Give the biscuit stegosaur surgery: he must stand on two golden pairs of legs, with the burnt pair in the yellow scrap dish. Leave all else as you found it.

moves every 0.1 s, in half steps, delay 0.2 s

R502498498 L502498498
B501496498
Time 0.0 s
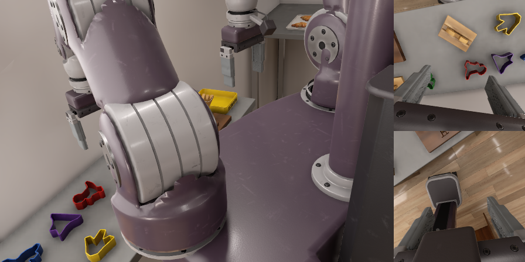C533 R517592447499600500575500566094e538478411 L430611423500600500425500434094e452503379

L500498498 B502487494
B504474487
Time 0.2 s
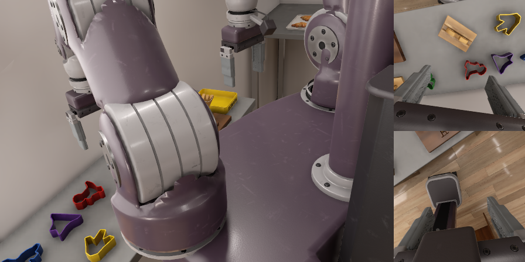C533 R517592447500600500575500566094e538478411 L430611423500600500425500434094e453503379

R507502505 B506462481
B508451476
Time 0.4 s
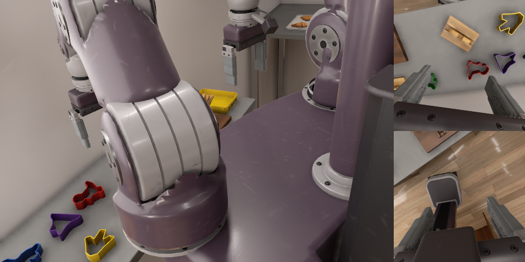C533 R519591448500600501576500565094e540478413 L432611425501600501424501435094e454503382

B509444472
B509438469
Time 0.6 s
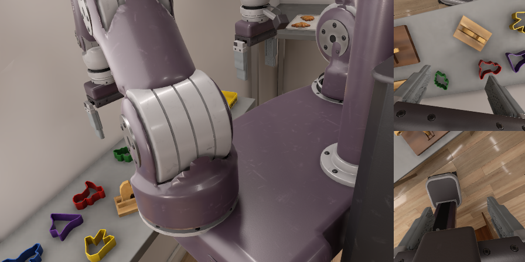C533 R528592456500600501578500563094e547478419 L441611436500600501422501437094e460503390

B509435468
B509437469
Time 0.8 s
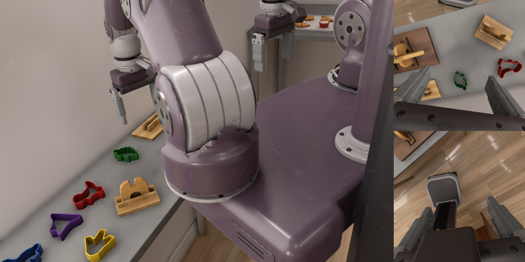C533 R542592466500600500580500560094e557478427 L453611450500600500419500441094e469503401

B509441470
B508447473
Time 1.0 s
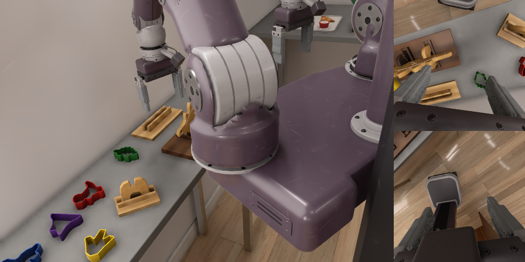C533 R556592476500600500583500556094e570478436 L467611463500600500417500445094e481503414

B507457479
B506467484
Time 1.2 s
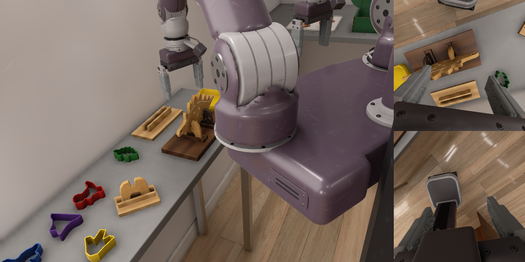C533 R570592484499600500585500552094e582478444 L481611476500600500414500448094e492503426

B504480490
hold
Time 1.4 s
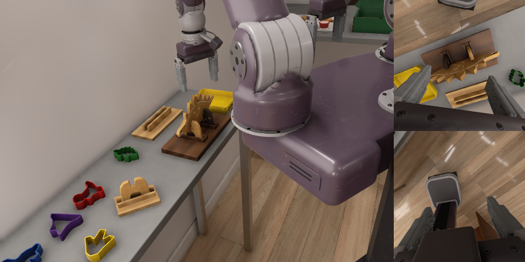C533 R580592490499600500587501550094e591478449 L490611484500600500413500451094e501503435

hold
hold
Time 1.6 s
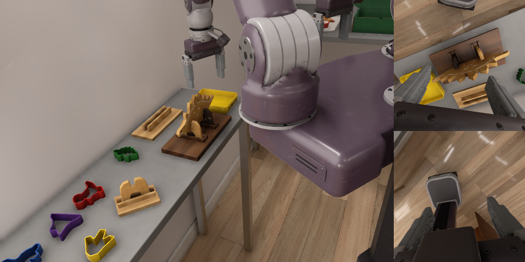C533 R584592492499600500587501549094e596478452 L494611487500600500412500452094e505503439

hold
hold
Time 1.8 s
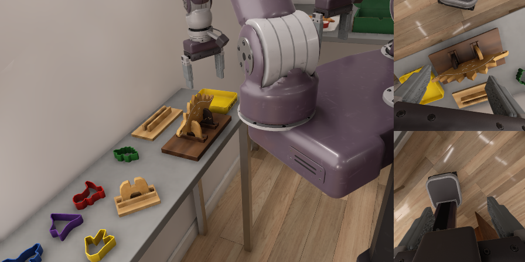C533 R583592491500600500587500549094e596478452 L493611486500600500412500452094e505502439

hold
hold
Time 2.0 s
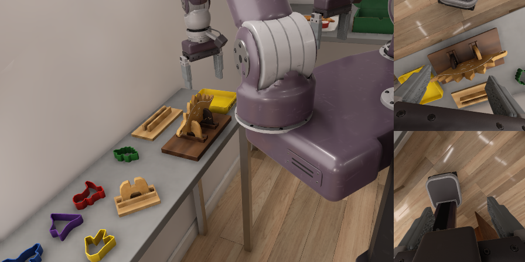C533 R582592491500600501587500549094e596478452 L493611486500600500412501452094e506503439

hold
hold
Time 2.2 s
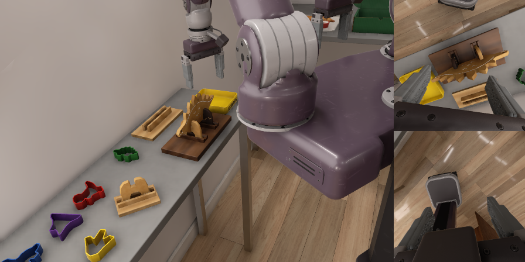C533 R583592492499600500587500549094e596478452 L493611487500600500412500452094e506503440

R481506494508496503500 L497498496500492500500
R461518495515492506500 L498498498500482500500
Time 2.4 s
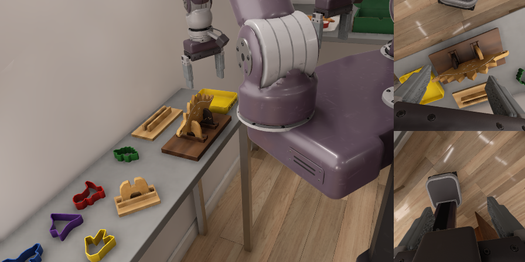C533 R583592492499600500587500549094e596478452 L493611487500600500412500452094e506503440

R439530494524490511500 L496500499500472500500
R425534494528488516500 L494500499500466500500
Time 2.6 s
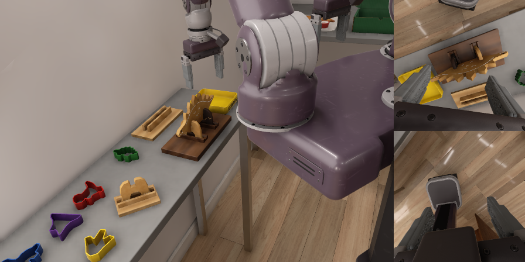C533 R581593491498600504586499550094e596478452 L493611487500600500414500448094e506503440

R424534492527486519500 L494500497500466500500
R432528493522486517500e479528491 L494500497500470500500e498500500
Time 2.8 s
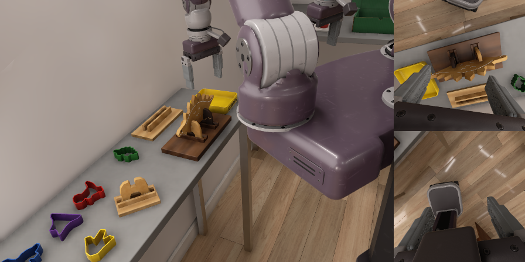C533 R574597491494599513585498553094e593479452 L493611487500600500421500439094e505503440

R438524492520488515500e495544464 L496500497500472500500e496500503
R446520491518490516500e513554446 L498498498500476500500e498498502
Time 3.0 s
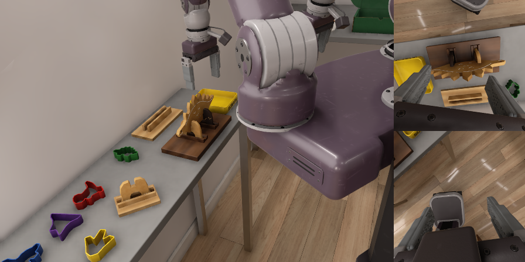C533 R566600491487597521582499557094e590481453 L492611487500600500428500430094e505503440

R455516492516492514500 L498498498500480500500
R457514494514492512500e508542469 L498498498500482500500e496502503
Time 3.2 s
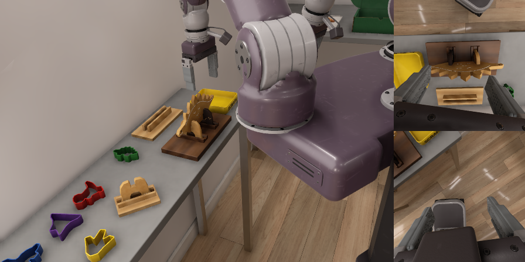C533 R560603490481595527580498561094e589485450 L491611487500600500436500423094e505503440

R453516494514490514500e489528495 L496500499500482500496
R434524493517488520500e464526517 L494500499500474500500
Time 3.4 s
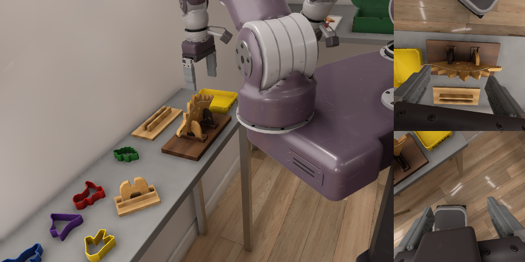C533 R556605490477592532578498562094e590490445 L491611487500600500441500419094e504503440

R418532487522486525496 L494502499500466500500
R411536486524484529500 L494502499502462500500
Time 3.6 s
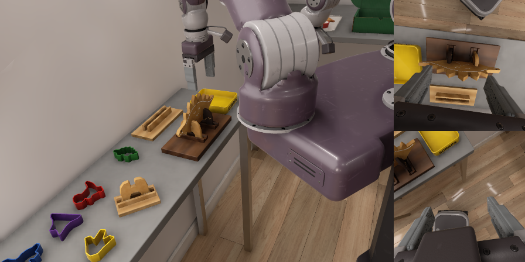C533 R551607489471589535576499565094e589494445 L490611487500600500447500415090e504503440

R411534484524482531496 L494502497502462502495
R413532483524482531500 L494500497500460502500
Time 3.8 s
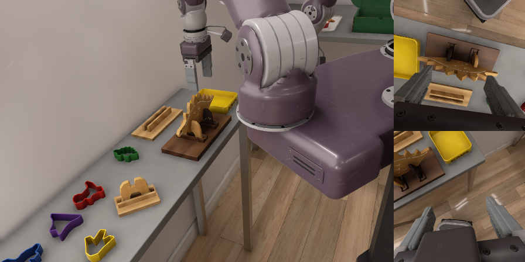C533 R542611489461583540573500569090e584497447 L490611487501600500459500409090e503503441

R413532485522482531496 L494500497500460500497
R413534485522482531500 L494500499500462500500
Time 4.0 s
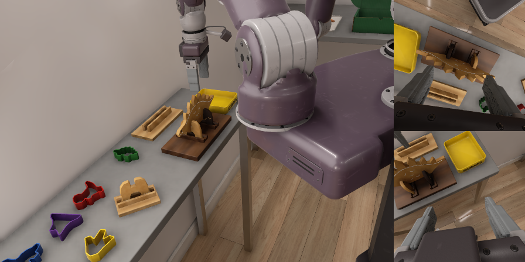C533 R533615487450575544568502573087e579504448 L489612487500600501473500404085e503503441

R413534483522484531495 L494502499500462500496
R413532483524484531500 L494502499500462500500
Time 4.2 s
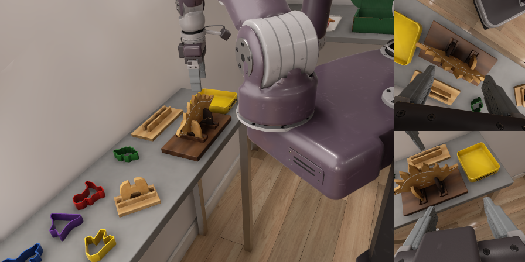C533 R523618486440565547563503577083e573512449 L488612487500600500487500401082e503503441

R415532483524484531496e425594514 L494502499500460500496
R417532483522486531500 L496502499500460500500
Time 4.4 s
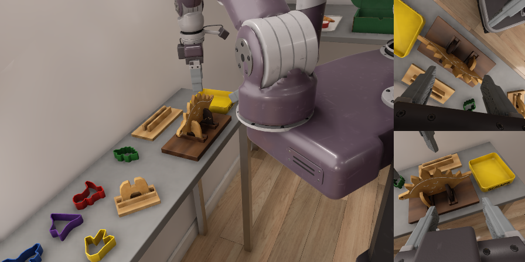C533 R514622485431554548559503581078e568521449 L487612487500600500501500400078e502504441

R421534484520486530500 L494504499500462500495
R436524486517488524500 L494502499500462500500
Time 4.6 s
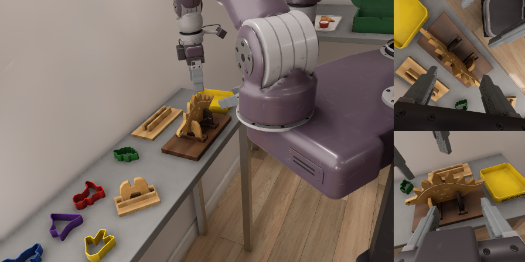C533 R505625483424543549554501584074e561530450 L487613487500600500516500401074e502504441

R458516487512492517500 L496502499500462500495
R481506492507496509500 L496502499500462500500
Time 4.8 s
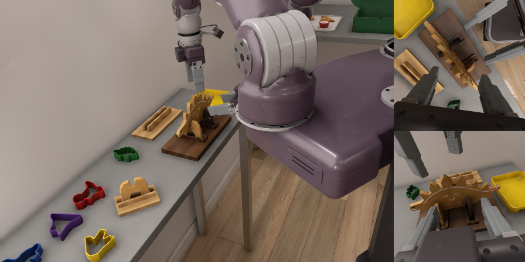C533 R497629482418531548550501586074e555541450 L486613487500600500530500404069e501505441

R496502497503498504497 L496502499500460502494
R500498498500500502497 L496502499500460502500
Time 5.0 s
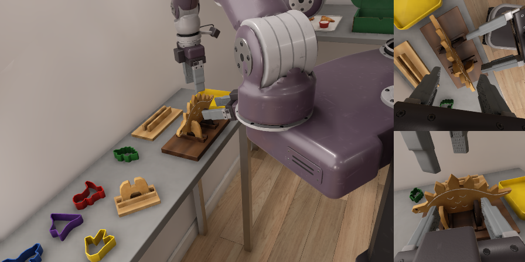C533 R493631481415525547549500587074e553547449 L485614487501600500543500410064e501505441

R502498500500500500500 L496504499500462500494
L494506499500462500500
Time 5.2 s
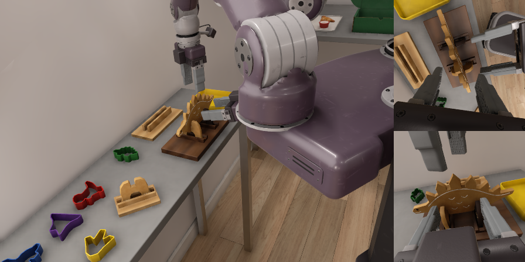C533 R493631481415524547548500588071e553549449 L484614487500600500556500417058e500505441

L494504499500462500493
L496504499500462500500
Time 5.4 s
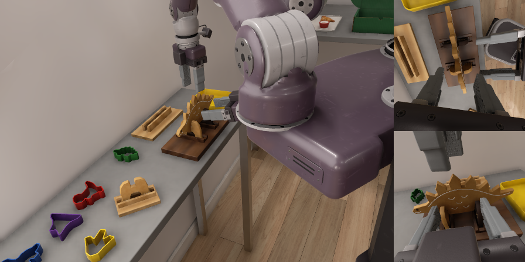C533 R493630481415524547548500588071e553549449 L484615487500600500567500425052e500506442

L496504499500464500497
L498502498500470502500
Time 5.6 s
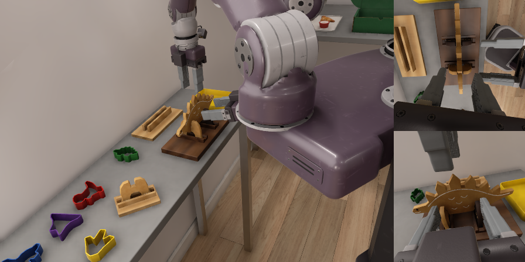C533 R493630481415525547548500588071e553549449 L483615487500600500577500436045e499507442

L498500498500480502500
L500500498500490500500
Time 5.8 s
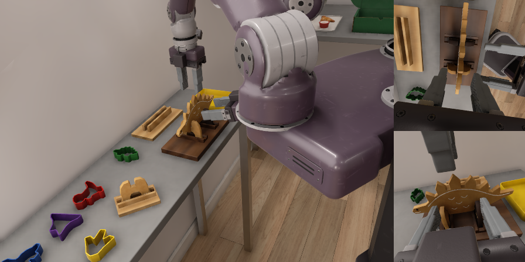C533 R493630481415525547548500588071e553549449 L482616487501600500584499446042e499507442

hold
hold
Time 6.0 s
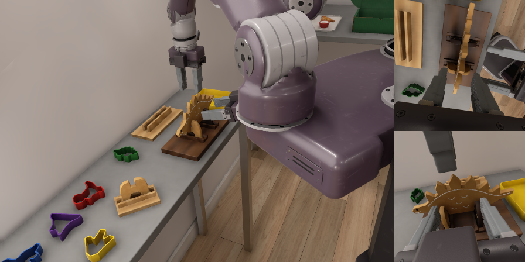C533 R493630481415525547548500588071e553549449 L482616487500600500587500451042e499507442

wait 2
R502498498
L504496497
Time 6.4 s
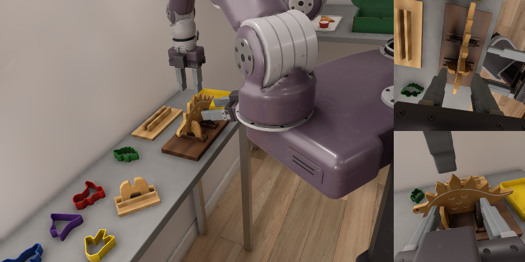C533 R493630481415525547548500588071e553549449 L482616487500600500588499452042e498508442

Le505502493
L504496497
hold
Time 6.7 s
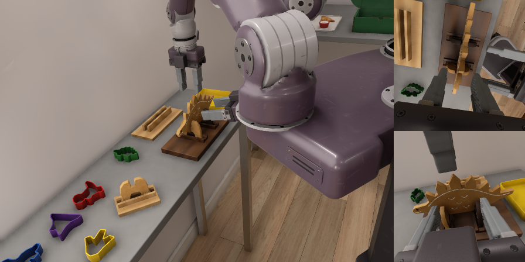C533 R493630481415525547548500588071e553549449 L482616487500600500588500452042e498508442

hold
R490498503 L506520501502500502500
R479498509 L510542503504500501491
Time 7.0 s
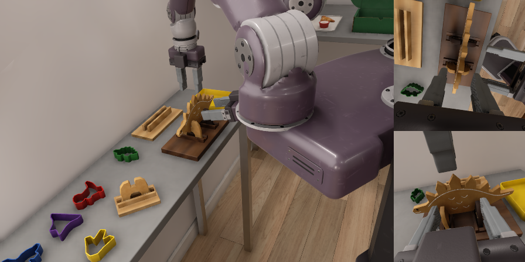C533 R493630481415525547548500588071e553549449 L482616487500600500588500452042e499507442

R472500514 L508564503
R470502514500500502500 L504576501500500500490
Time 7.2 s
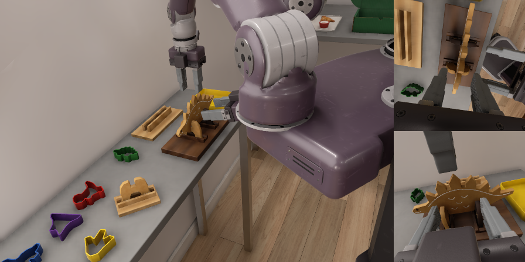C533 R492630481415525547548500588071e553549449 L482617487500600500588500452042e499508442

R475506511 L502574500
R485510506 L502562500502500502490
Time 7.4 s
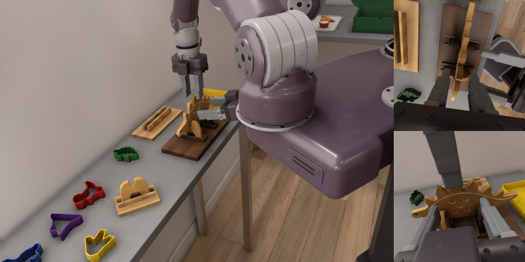C533 R489631483415525547548500588071e552549449 L483624487500600501588501452033e498512445

R492510503 L502546498
R500512498 L502532498
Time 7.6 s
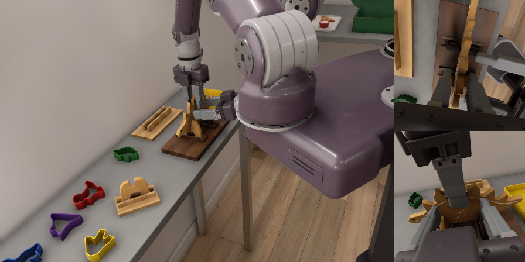C533 R486632484415524547548500588071e551551450 L483632488500600501588500452027e498518448

R502506498 L502516498
L502504498500500500500
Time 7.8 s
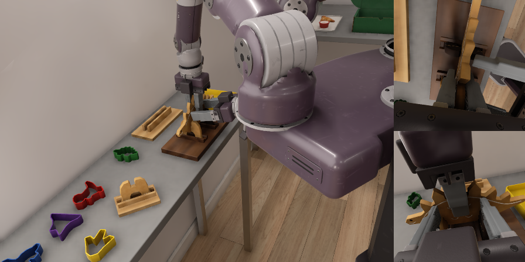C533 R485633485415524547548500588071e551553450 L483638488499600501588501452017e497522449

hold
hold
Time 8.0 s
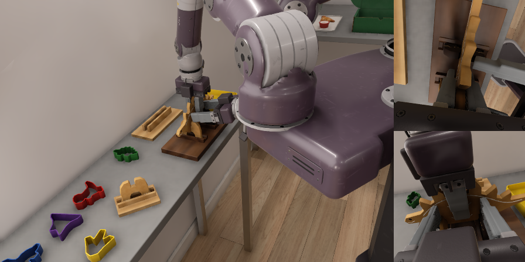C533 R485634485415523547548500588071e551554450 L483640487499600501588501452017e497524450

hold
L502498500
L502498500500500500497
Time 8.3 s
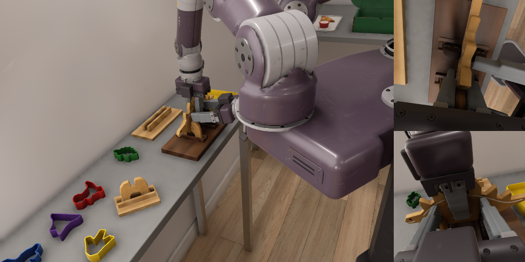C533 R485634485415523547548500588071e551554450 L483640487499600501588501452017e497524450

hold
L502498498500500500497
hold
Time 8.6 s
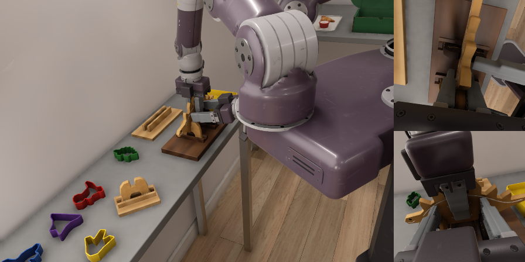C533 R485634485415523547548500588071e551554450 L483640487499600501588501452015e497524450

L502498498500500500497
hold
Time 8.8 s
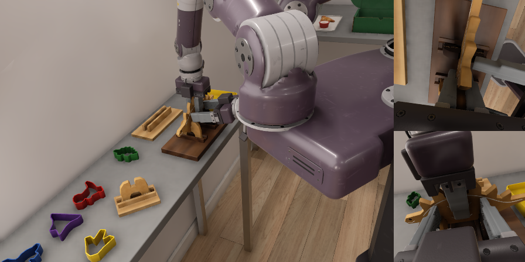C533 R485634485415523547548500588071e551554450 L483640487500600501588501452014e497524450

hold
L502486500
L502474498
L500466500
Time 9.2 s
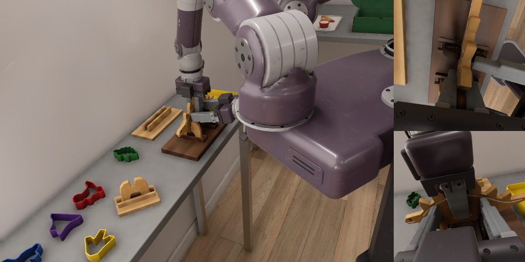C533 R485634485415523547548500588071e551554450 L483640487500600501588501452014e497524450

L502466500
L502464502
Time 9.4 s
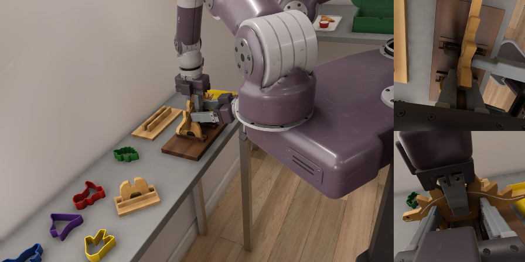C533 R484633485415523547548501588071e551554450 L483637487499600501588501452014e497523449

L502460500
L502440500
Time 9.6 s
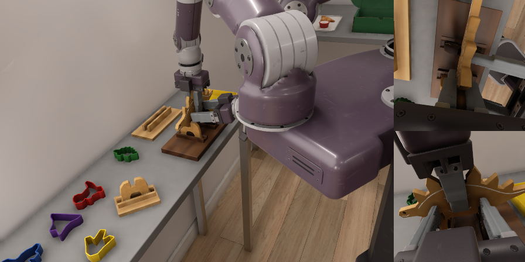C533 R485634484415523547548501588071e551554450 L483634487500600501588501452014e497520448

L502420498
L502406498
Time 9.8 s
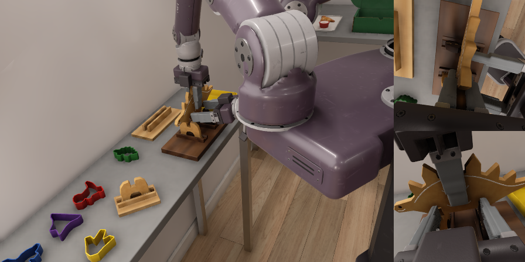C533 R485634485415523547548500588071e551554450 L483630487500600502588501452014e498517447

L501400496
L502416498
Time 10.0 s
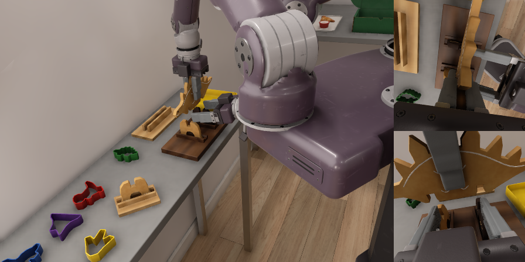C533 R485634485415523547548500588071e551554450 L483621488499600502588501452014e499512444

L502438498
L502468500
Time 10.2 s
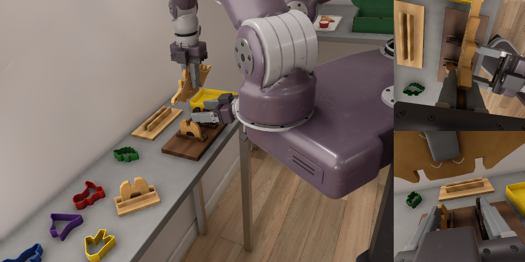C533 R485634485415523547548500588071e551554450 L483611487499600502588501452014e500505441

hold
hold
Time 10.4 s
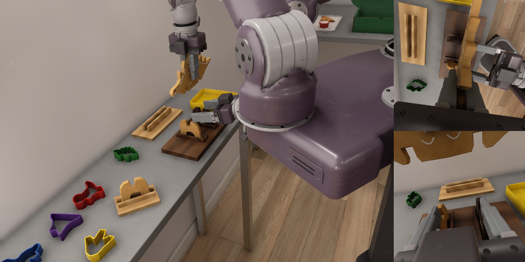C533 R485634485415523547548500588071e551554450 L483605487500600502588501452014e501501438

hold
hold
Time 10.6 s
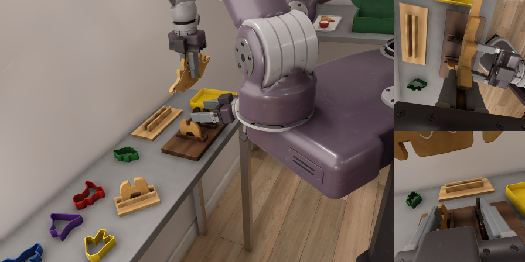C533 R485634485415523547548500588071e551554450 L483605487500600501588501452014e501500438

hold
R505490505497500494495
R508480513496502488480
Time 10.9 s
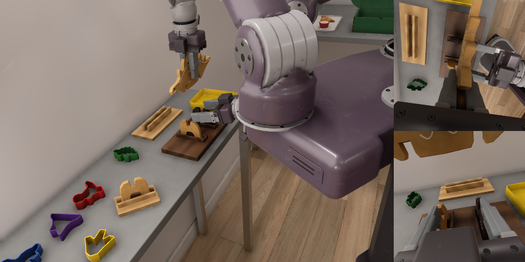C533 R485634485415523547548500588071e551554450 L483605487500600501588501452014e501501438

R509480525491504479500 L502496498
R514492532488504471486
